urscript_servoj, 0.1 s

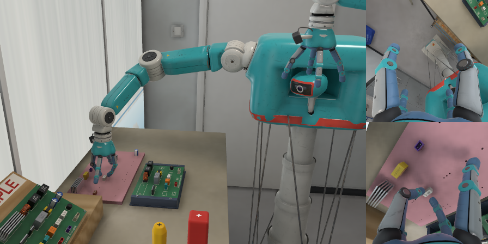R joints -11 83 -18 71 -84 55 61, 265 -710 887, 11 1 -99, -9 100 0, 17, tips 0 -15 123, 90 0 114, 0 16 123, -91 0 113. L joints 118 22 -69 81 -63 98 -2, 349 -56 1304, 0 0 -100, 0 -100 0, 126, tips 0 73 123, 73 0 123, 0 -73 123, -73 0 123. Torso joints 571. Base. Camera 1305 -225 1512, -92 -17 -35, -19 98 2
servoj([-0.1914, 1.4421, -0.3081, 1.2476, -1.4675, 0.9674, 1.0613]) # right
rq_move(220) # right
set_thumb([0.000, -0.015, 0.123]) # right
set_index([0.090, 0.000, 0.114]) # right
set_middle([0.000, 0.016, 0.123]) # right
set_ring([-0.091, 0.000, 0.113]) # right
servoj([2.0559, 0.3806, -1.2003, 1.4095, -1.1001, 1.7102, -0.0411]) # left
rq_move(0) # left
set_thumb([0.000, 0.073, 0.123]) # left
set_index([0.073, 0.000, 0.123]) # left
set_middle([0.000, -0.073, 0.123]) # left
set_ring([-0.073, 0.000, 0.123]) # left
set_torso([0.571])
set_base([0.000, 0.000, 0.0000])

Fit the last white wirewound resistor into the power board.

servoj([-0.1704, 1.4203, -0.3208, 1.2219, -1.4749, 0.9741, 1.0477]) # right
rq_move(241) # right
set_thumb([0.000, -0.009, 0.123]) # right
set_index([0.096, 0.000, 0.109]) # right
set_middle([0.000, 0.011, 0.123]) # right
set_ring([-0.097, 0.000, 0.108]) # right
